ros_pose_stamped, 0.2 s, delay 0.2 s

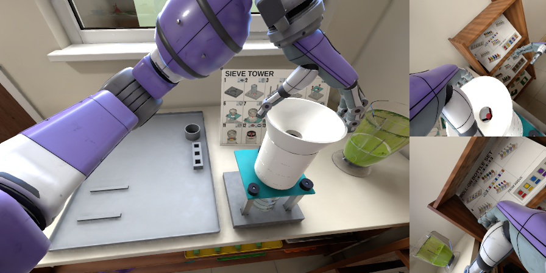R 264 -315 94, 98 21 0, 21 -98 0, 96, tips 15 -12 123, 21 106 124, 4 106 125, -13 107 122. L 451 -31 325, -3 1 -100, -18 98 1, 96, tips 17 24 117, 22 -118 117, 4 -115 120, -13 -114 118. Base. Head 24 43. Camera 173 34 502, 66 30 -69, 41 -91 0
right_pose: {position: {x: 0.2638, y: -0.3145, z: 0.0939}, orientation: {x: -0.704, y: -0.074, z: -0.703, w: 0.074}}
right_gripper: {position: 0.0960}
right_thumb: {thumb_x: 0.0149, thumb_y: -0.0121, thumb_z: 0.1231}
right_index: {index_x: 0.0211, index_y: 0.1057, index_z: 0.1242}
right_middle: {middle_x: 0.0040, middle_y: 0.1064, middle_z: 0.1253}
right_ring: {ring_x: -0.0125, ring_y: 0.1067, ring_z: 0.1216}
left_pose: {position: {x: 0.4508, y: -0.0309, z: 0.3246}, orientation: {x: 0.089, y: -0.996, z: -0.004, w: 0.012}}
left_gripper: {position: 0.0960}
left_thumb: {thumb_x: 0.0167, thumb_y: 0.0239, thumb_z: 0.1169}
left_index: {index_x: 0.0216, index_y: -0.1177, index_z: 0.1169}
left_middle: {middle_x: 0.0041, middle_y: -0.1153, middle_z: 0.1204}
left_ring: {ring_x: -0.0125, ring_y: -0.1137, ring_z: 0.1178}
base: {forward: 0.0000, left: 0.0000, turn_left: 0.000}
head: {pan: 0.420, tilt: 0.758}

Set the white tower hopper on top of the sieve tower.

right_pose: {position: {x: 0.2638, y: -0.3147, z: 0.0939}, orientation: {x: -0.704, y: -0.074, z: -0.703, w: 0.074}}
right_thumb: {thumb_x: 0.0149, thumb_y: -0.0120, thumb_z: 0.1231}
right_index: {index_x: 0.0211, index_y: 0.1056, index_z: 0.1242}
right_middle: {middle_x: 0.0039, middle_y: 0.1063, middle_z: 0.1253}
right_ring: {ring_x: -0.0126, ring_y: 0.1067, ring_z: 0.1216}
left_pose: {position: {x: 0.4508, y: -0.0309, z: 0.3226}, orientation: {x: 0.089, y: -0.996, z: -0.005, w: 0.014}}
left_thumb: {thumb_x: 0.0135, thumb_y: 0.0198, thumb_z: 0.1178}
left_index: {index_x: 0.0212, index_y: -0.1071, index_z: 0.1215}
left_middle: {middle_x: 0.0045, middle_y: -0.1078, middle_z: 0.1222}
left_ring: {ring_x: -0.0116, ring_y: -0.1083, ring_z: 0.1197}
